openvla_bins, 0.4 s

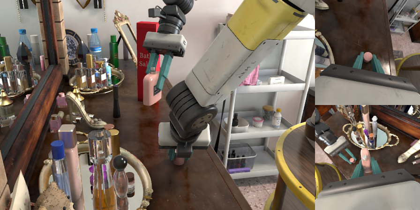R -11 -57 805, -27 95 -15, -89 -18 41, 25. L 56 128 762, -2 49 87, 100 1 2, 28. Camera 1305, 1 -92 -40

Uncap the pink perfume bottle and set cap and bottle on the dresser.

128 128 128 128 128 128 0 127 128 128 128 128 127 151
